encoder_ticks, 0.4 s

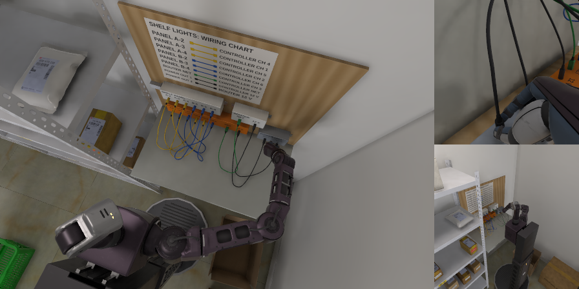R joints 73 66 -85 69 109 -42 -124, 587 -423 948, 72 -32 -62, -1 89 -46, 1, tips 11 29 104, 13 47 106, 6 38 53, -9 36 47, -18 35 43. Torso joints 704. Base. Camera 169 -266 1977, 31 10 -94, 33 -95 1
2874,2800,1077,2838,3286,1572,635,1,11,29,104,13,47,106,6,38,53,-9,36,47,-18,35,43,704,0,0,2048

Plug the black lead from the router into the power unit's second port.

2876,2791,1079,2822,3290,1560,620,0,14,51,95,18,26,96,6,38,53,-9,37,47,-18,35,43,704,0,0,2048
